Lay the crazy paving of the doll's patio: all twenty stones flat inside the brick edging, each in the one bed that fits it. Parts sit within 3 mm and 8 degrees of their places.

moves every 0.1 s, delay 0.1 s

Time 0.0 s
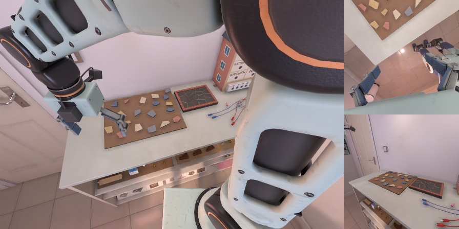C552 R447599309499600501600501497138e522502271

hold
B501498505
B505493518
B510487536
B514481551
B517477562
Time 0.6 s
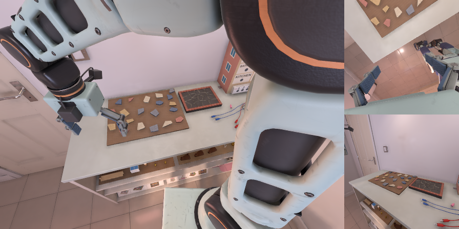C552 R447599309499600501600501496138e522502271

B518476565
B518476564
B515479557
B512484545
B508490529
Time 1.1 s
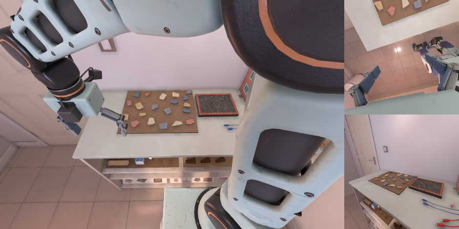C552 R447599309499600501600501497138e522502271

B503496511
hold
hold
hold
hold
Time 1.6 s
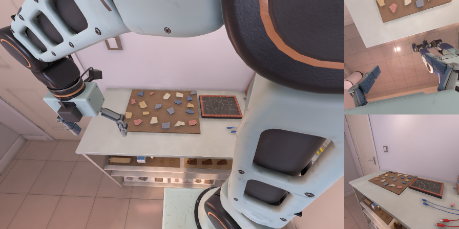C552 R447599309499600501600501497138e522502271

hold
hold
R502501502
R505502504
R512505511500499500500
R520508519500498500500
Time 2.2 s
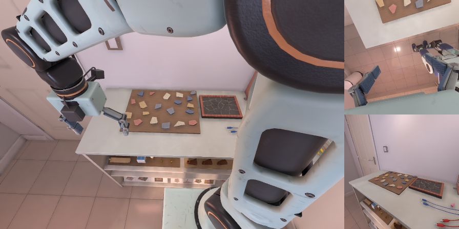C552 R448600310499600501600501497138e522502271

R530513528500496500500
R538516535500496500500
R542517539500496500500
R546519542500495500500
R546520542500495500500
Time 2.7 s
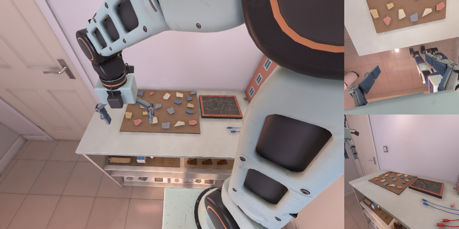C552 R467608328499600500600501504138e526502272

R546519542500495500500
R545519541501496499500
R545519542501496499500
R545519543501495499500
R545519542501495500500
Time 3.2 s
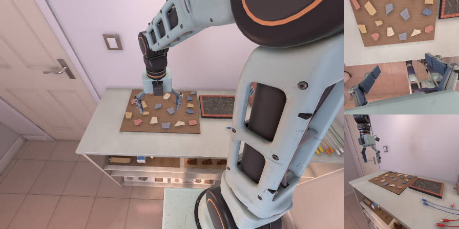C552 R495620353499600500599501514138e529505285

R545519541501496500500
R545519542500496500500
R545519542500495499500
R546519542501495499500
R545519542502495500500
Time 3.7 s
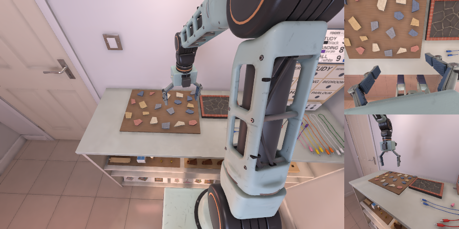C552 R520630375499600499597501523138e535513303

R545519542501496500500
R545520543501496500500
R545520543501495499500
R544519541501495499500
R544519542501495500500
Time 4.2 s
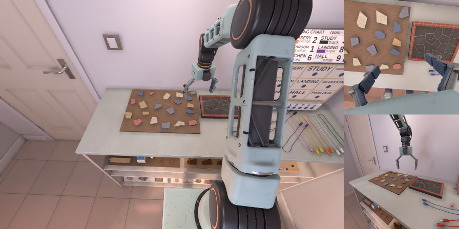C552 R544640398500600499595501532138e545529322

R544519542501496500500
R540517538501496500500
R532514531502496499500
R524510524
R513505514501499499500
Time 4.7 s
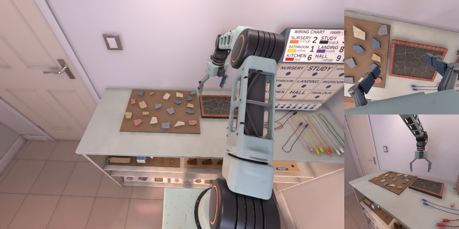C552 R564649416500600499592501539138e555550335

R505502507
R501501503
R500500501501500500500
hold
hold
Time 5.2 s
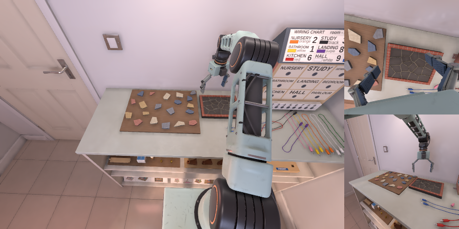C552 R566650418500600500592500539138e555552336

hold
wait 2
R498499500
R495498499500502500500
R486496497500505500500
R477494495500509500500
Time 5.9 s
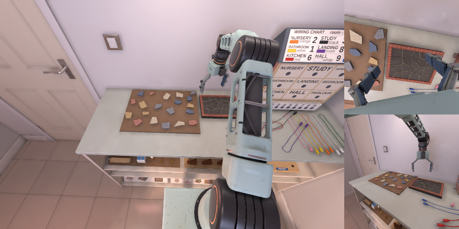C552 R563649418500600500593500536138e554550335

R466492493500513500500
R457489491500516499500
R451487490500518499500
R449487490500519500500
R450487489499519500500
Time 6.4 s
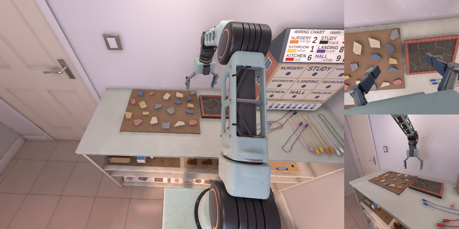C552 R543643414501600501600499510138e544542332

R448487489499519500500
R449487489500519500500
R448487489500519500500
R452487490500518500500
R454488490500517500500
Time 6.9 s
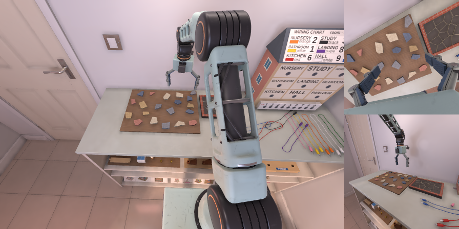C552 R515636408501600501597500474138e528535327

R461490492500514500500
R472493494500510500500
R485497497499506500500
R493498499499503500500
R497499500
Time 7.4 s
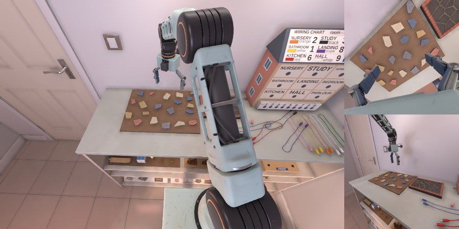C552 R499632404501600500589499454138e518534324

hold
hold
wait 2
R500502499500501500460
R500504498501502500460
R500508496501505500460
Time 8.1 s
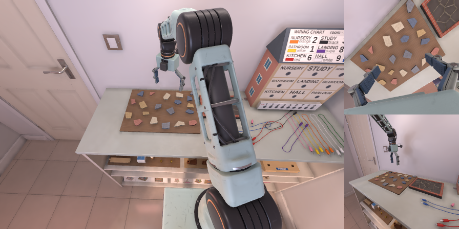C552 R499633404501600500588499453134e518534324

R500513493500508500460
R500521490500513500460
R501526487501517500463
R501529485501518500500
R501530484501519500500
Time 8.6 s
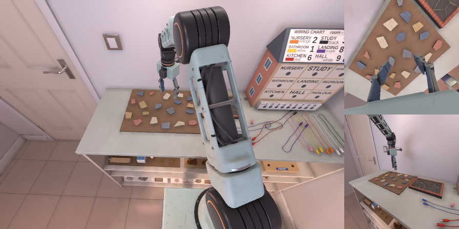C552 R499643399501600501576500435067e515533322

R501532486501519500500
R500530486500517501500
R501526488500514500500
R501520491500511500500
R500512495500506500500
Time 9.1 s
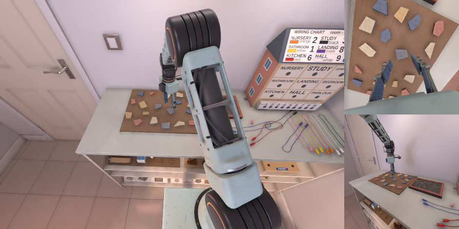C552 R499658392500600501553501415065e512535323

R501506498500503500500
hold
hold
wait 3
R499501500
R499503500
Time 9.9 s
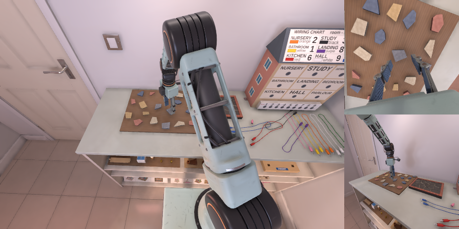C552 R499661391500600501549501413065e511536323

R499505501
R499505501
R499505501
R499505501
R500505501
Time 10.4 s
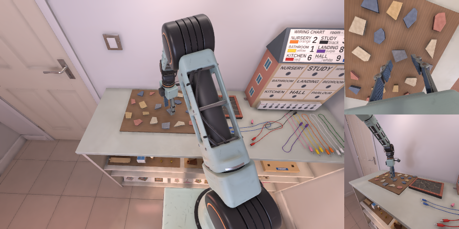C552 R499663391500600501549501413065e511537324

R500505500
R500505500
R500505500
R500505500
R500505500
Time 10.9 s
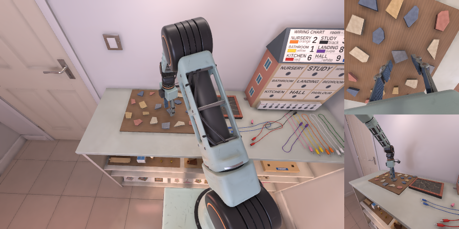C552 R499666392500600501549501413065e510539326

R500505500
R500505500
R501505500
R501506500
R500506500
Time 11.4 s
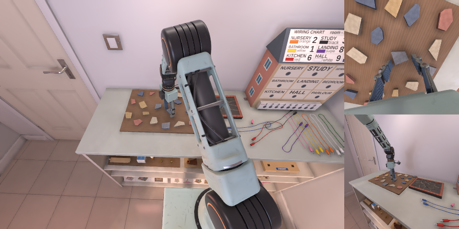C552 R499669392500600501549501413065e510541327

R499505500
R500500500
hold
hold
hold
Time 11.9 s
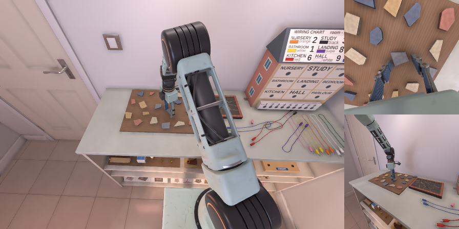C552 R499670392500600501549501413065e510541327

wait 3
R499498500500501501500
R499497500
R500497500
hold
R500499500
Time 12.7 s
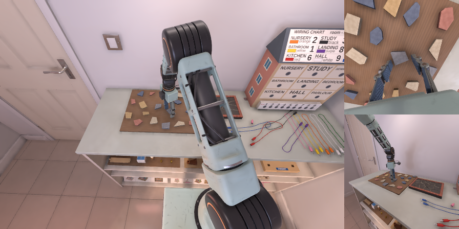C552 R499669392499600501548501412065e511541327

R500500500500500500476
R500500500
hold
hold
hold
hold
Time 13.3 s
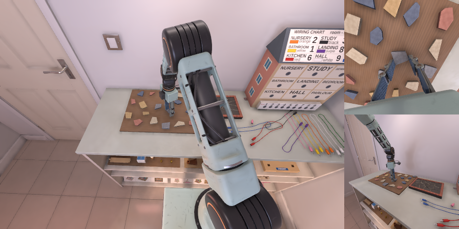C552 R499669392499600501548501412047e511540327

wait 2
R502491500
R506482500500498500500
R515478499499495500500
R525480498499492500500
R537485498500489500500
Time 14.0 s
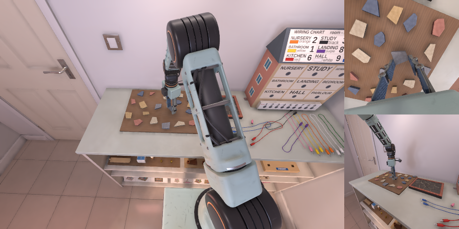C552 R505661391500600501554501416047e515535324

R547490497500486500500
R554495497499485500500
R556499498499484500500
R556500497499483500500
R557500497500483500500
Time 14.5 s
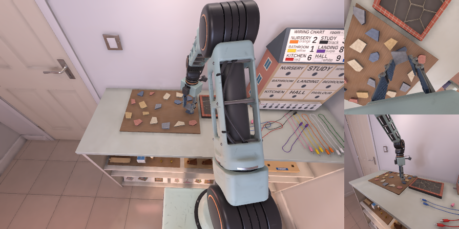C552 R533658390499600500576501435047e533530323

R557500497500483500500
R557500497500483500500
R557501497500483500500
R555502497500484500500
R553505497500484500500
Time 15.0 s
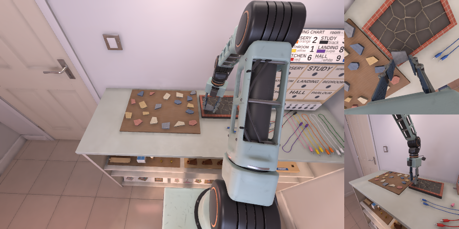C552 R564659388499600500592501462047e552531323

R550507498500485500500
R541507498500488500500
R531506499501491499500
R518505499501495499500
R509502500500498499500
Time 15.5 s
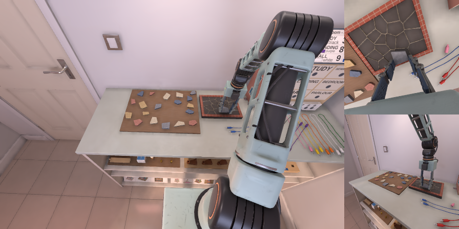C552 R584662387499600500598501481047e564536323

R503501500500499500500
hold
hold
hold
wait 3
R501503499
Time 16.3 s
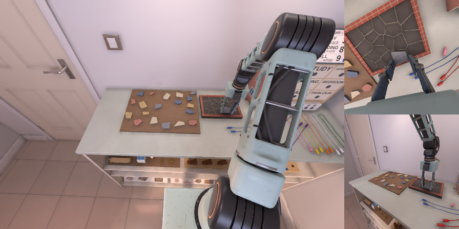C552 R585662387499600500598501482047e564536323

R501506498500499499500
R501507498
R500506500
R500504500
R500502500
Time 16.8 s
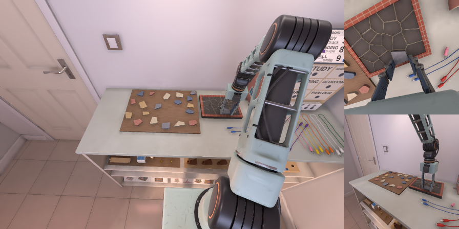C552 R585665386500600500599500483047e564537324

hold
hold
R500500500500500500510
R500500500500500500507
hold
hold
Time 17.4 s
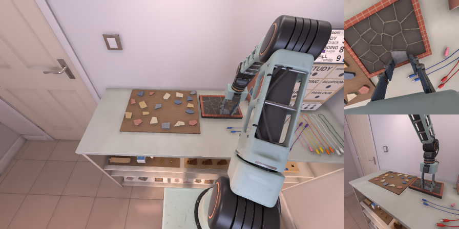C552 R585665386500600500599500483054e565537324

R499498500
R497493501500501500500
R491488501500503500500
R483487502500506500500
R472489503500509500500
